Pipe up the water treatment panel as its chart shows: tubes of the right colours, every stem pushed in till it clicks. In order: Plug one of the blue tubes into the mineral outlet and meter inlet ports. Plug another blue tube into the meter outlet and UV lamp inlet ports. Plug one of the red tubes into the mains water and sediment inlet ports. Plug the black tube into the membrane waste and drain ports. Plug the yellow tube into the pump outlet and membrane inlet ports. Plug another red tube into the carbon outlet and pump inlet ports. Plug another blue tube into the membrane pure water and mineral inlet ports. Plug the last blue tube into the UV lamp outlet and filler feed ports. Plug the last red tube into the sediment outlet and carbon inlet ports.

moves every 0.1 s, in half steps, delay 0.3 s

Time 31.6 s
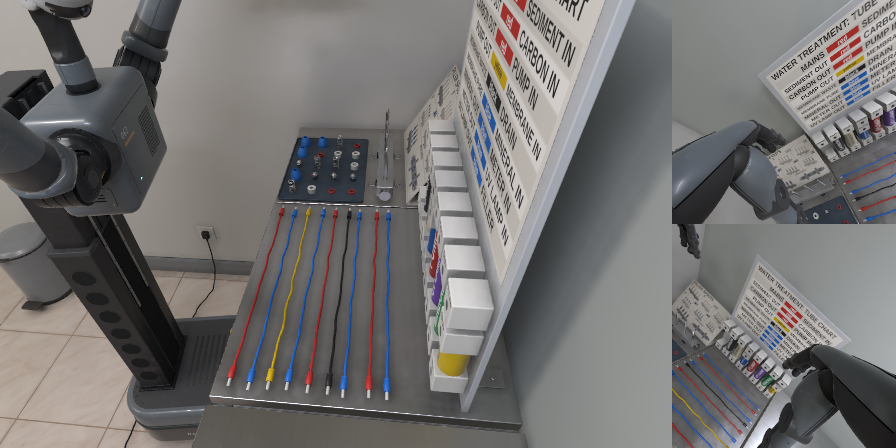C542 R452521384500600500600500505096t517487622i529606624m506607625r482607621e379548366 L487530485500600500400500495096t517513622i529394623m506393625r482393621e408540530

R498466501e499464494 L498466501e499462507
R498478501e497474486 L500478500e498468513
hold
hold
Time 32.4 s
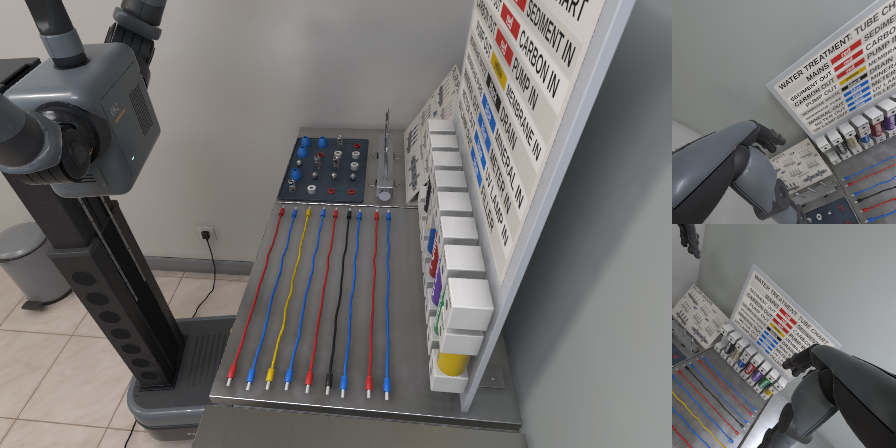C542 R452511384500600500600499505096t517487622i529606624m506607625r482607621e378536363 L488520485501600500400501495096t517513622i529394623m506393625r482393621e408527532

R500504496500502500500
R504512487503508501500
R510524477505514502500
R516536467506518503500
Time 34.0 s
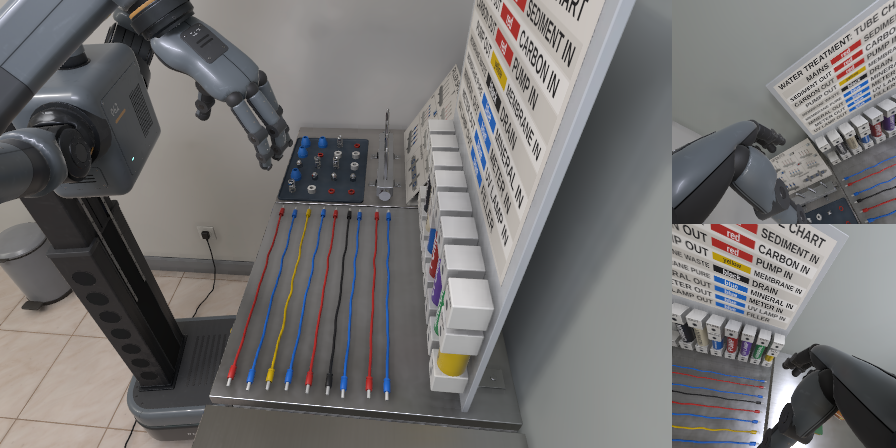C542 R469568370491597521587518455096t517487622i529606623m506607625r482607621e381565340 L488519485501600500400501495096t517513622i529394623m506393625r482393621e408527532

R506650529495484503500e517602489
R532604522499488494500e530602498 Le502502499
R543584531499488489500e538596507
R544578549499486489500e542588516
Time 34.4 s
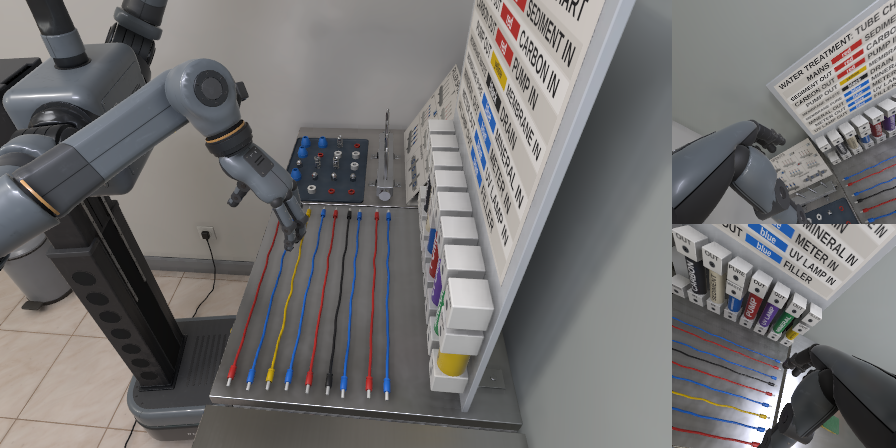C542 R468612379476596510590526465096t517487622i529606623m506607625r482607621e383584335 L488520485500600500400500495096t517513622i529394623m506393625r482393621e408527532

R538570568498482488500e544582524
R532556583497480486500e545572531
R524546589497478486500e545562535
R518536590498478488500e544554536
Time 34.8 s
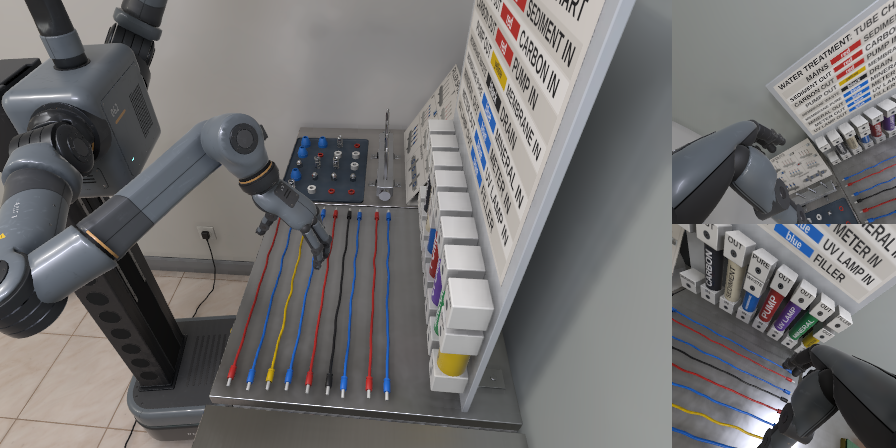C542 R477631387482598507595520474096t517487622i529606623m506607625r482607621e392604336 L488520485501600501400501495096t517513622i529394623m506393625r482393621e408527532

R512526588498480488500e541546535
R508518584498480488500e535536533 L500500500
R505512574498482488500e529528530
R500508561499486489500e522522525
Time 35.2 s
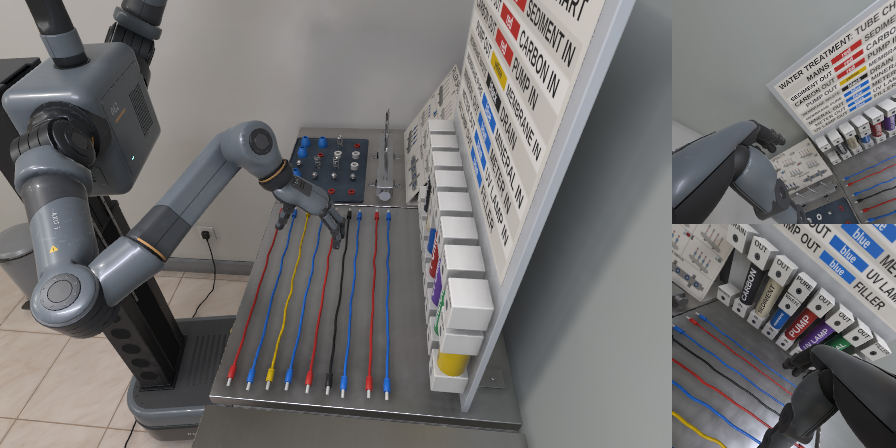C542 R483641407490599502599510490096t517487622i529606623m506607625r482607621e402619344 L488520485501600500400501495096t517513622i529394623m506393625r482393621e408527532

R497504547501488493500e516516519
R498502530502492495500
R498502514
hold
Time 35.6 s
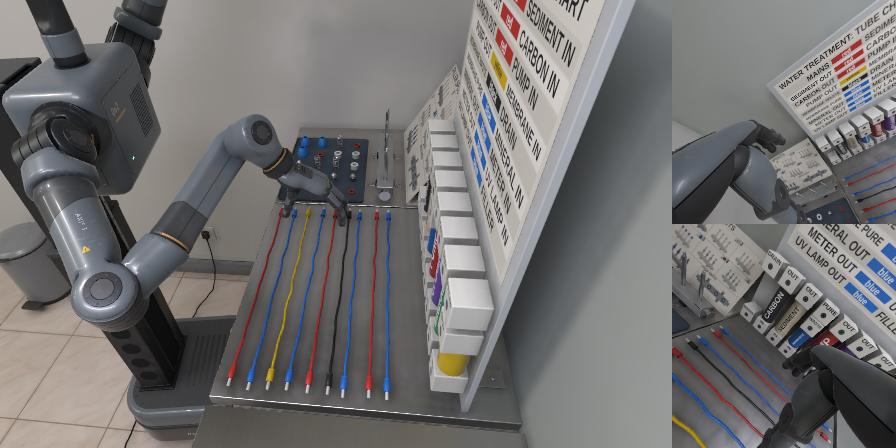C542 R484643422498600500600502503096t517487622i529606623m506607625r482607621e409625350 L488520485500600500400501495096t517513622i529394623m506393625r482393621e408527532

hold
hold
hold
L500502500
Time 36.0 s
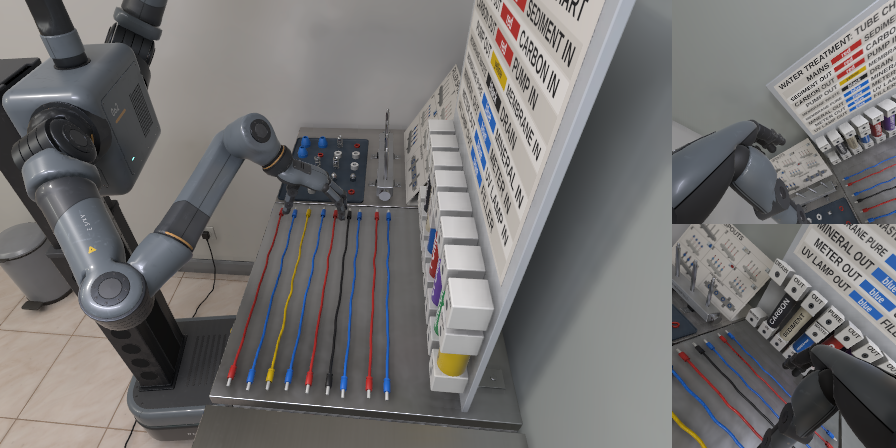C542 R484644425500600500600500505096t517487622i529606623m506607625r482607621e411627352 L488520485501600500400501495096t517513622i529394623m506393625r482393621e408527532

L504512500501500502500
L512526498503500505500
L520540499504502507500
L524556499503502510500e526522511
L527570500504502512500e534530514
L529582499505504513500e537536515
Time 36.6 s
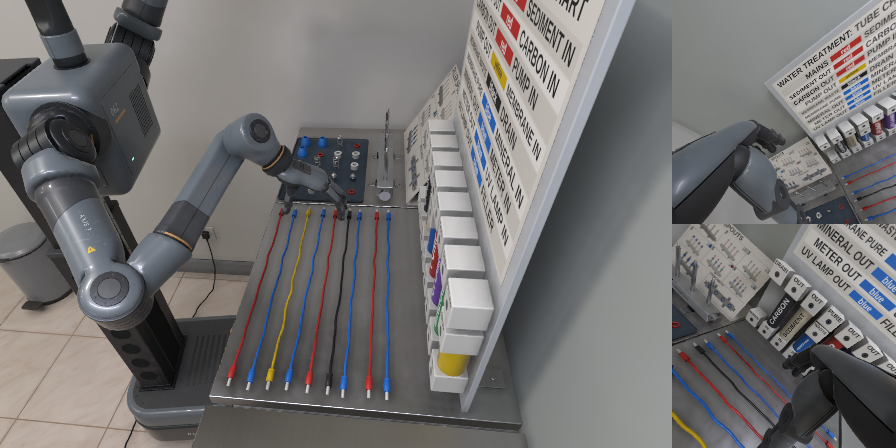C542 R483644425500600500600500505096t517487622i529606623m506607625r482607621e410627352 L489522485499600501400499495096t517513622i529394623m506393625r482393621e409528532

L529592499506504515500e540542515
L526604498505504518500e541548519
L521614498505506518500e542556523
L518622500503506519500e541564526
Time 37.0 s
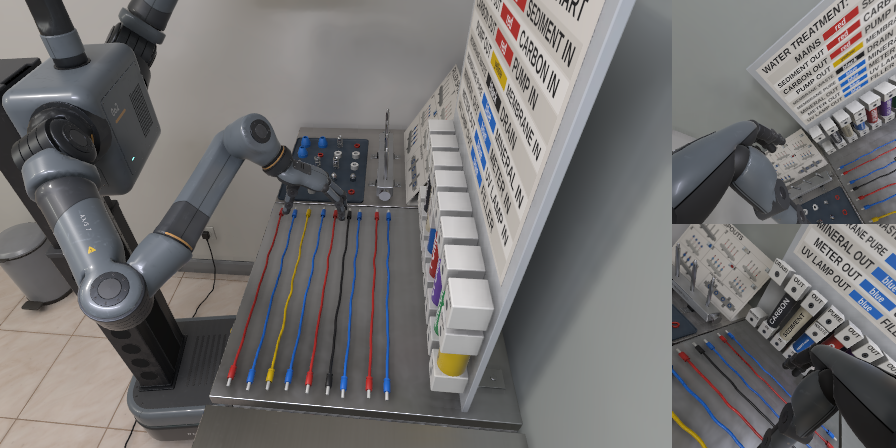C542 R483644425500600500600500505096t517487622i529606623m506607625r482607621e410627352 L494537485490599505400491497096t517513622i529394623m506393625r482393621e416534535

L513628502503506519500e539572527
L505632504503508519500e535578529
L498632505500508518500e530584532
L495628507498506514500e525588534
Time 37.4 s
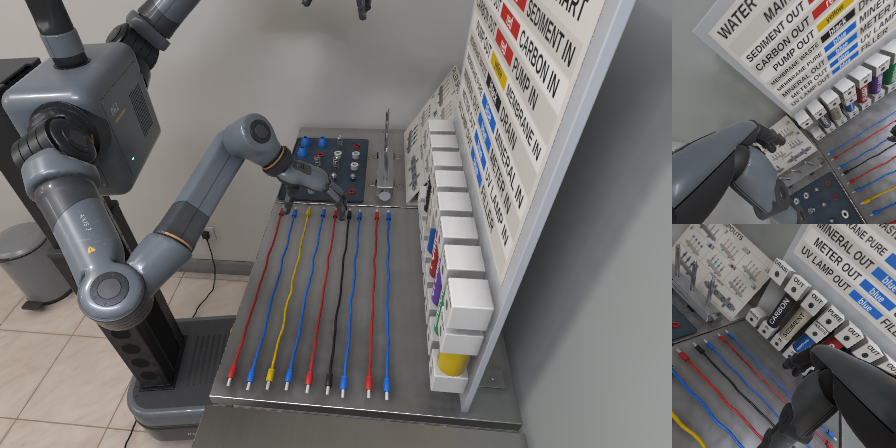C542 R483644425500600500600500505096t517487622i529606623m506607625r482607621e410626352 L499562485477597509403477501096t517513622i529394623m506393625r482393621e425546540

L493622513499504507500e516592539
L495616521500502500500e506596542
L493608526500500496500e497596542
L491598527498500492500e488596542
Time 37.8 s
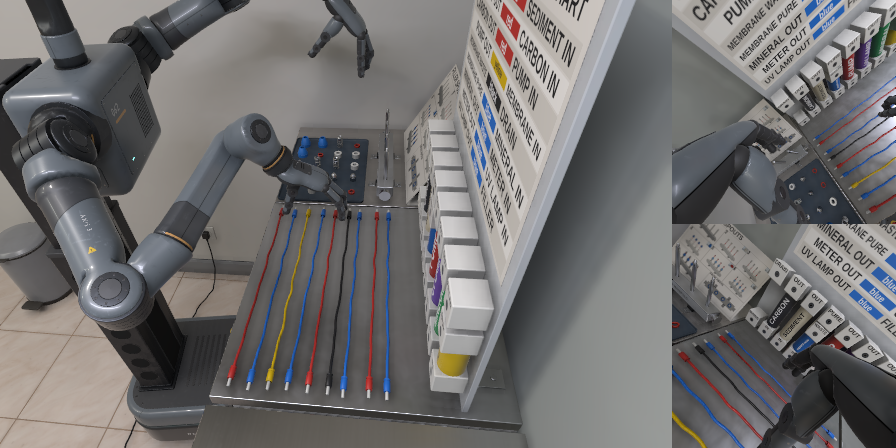C542 R484644425500600500600500505096t517487622i529606623m506607625r482607621e410627352 L499587486467594511406466505096t517513622i529394623m506393625r482393621e432564546

L486588525496500488500e481590541
L480582526496498488500e471588540
L476574528496496488500e467582535
L475564526495496487500e458578536
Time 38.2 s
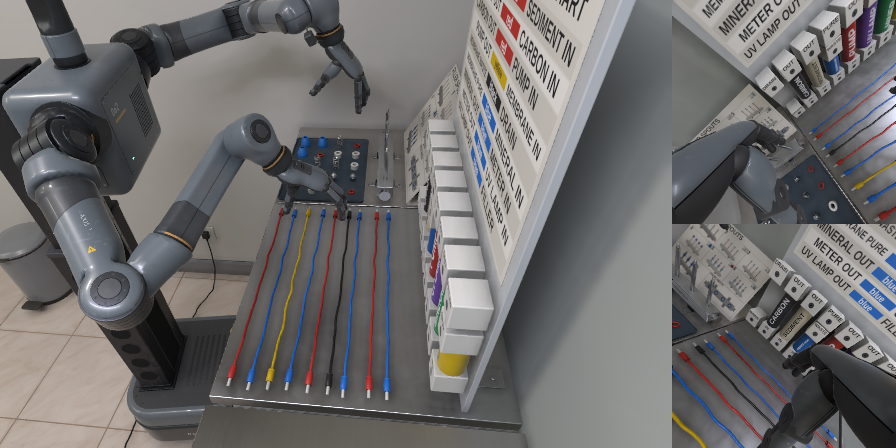C542 R484644425500600500600500505096t517487622i529606623m506607625r482607621e410626352 L498615491469594510405468507096t517513622i529394623m506393625r482393621e432585556

L471556526495496487500e455572530
L469546527496494488500e453566527
L469538527496494488500e450556526
L470532525498494488500e451548523
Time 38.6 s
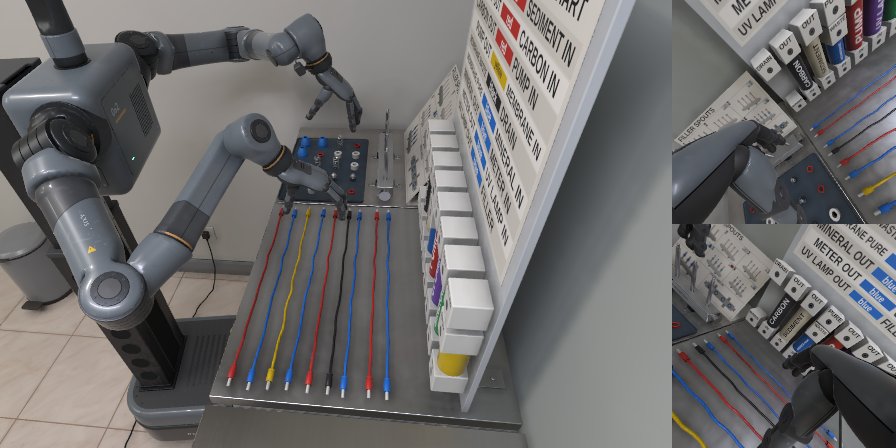C542 R484644425500600500600500505096t517487622i529606623m506607625r482607621e410626352 L493631497478597506403478505096t517513622i529394623m506393625r482393621e424604564

L471524522498494488500e452542520
L473518521499494489500e455536517
L474514520499494489500e457530513
L477512516498496492500e463526510
